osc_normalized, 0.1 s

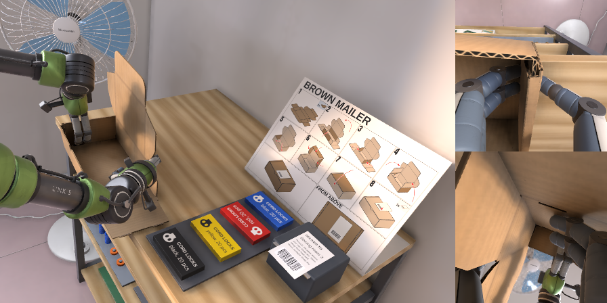R 559 -27 817, 41 77 -48, -88 20 -43, 45, tips 0 -32 145, 12 31 147, -12 30 147. L 511 186 807, 7 4 -100, 15 99 5, 16, tips 0 14 142, 12 -19 146, -12 -20 145. Base. Camera 146 -711 1433, 61 57 -56, 74 -65 15

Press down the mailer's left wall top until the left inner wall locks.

[0.000, 0.000, 0.000, 0.000, 0.000, 0.000, 0.19, 0.000, 0.000, 0.000, 0.000, 0.000, 0.000, 0.000, 0.000, 0.000, 0.001, 0.006, 0.000, -0.033, -0.002, 0.000, 1.00, 0.000, -0.007, 0.001, 0.000, 0.007, 0.001, 0.000, 0.010, 0.000, 0.000, 0.000, 0.000]
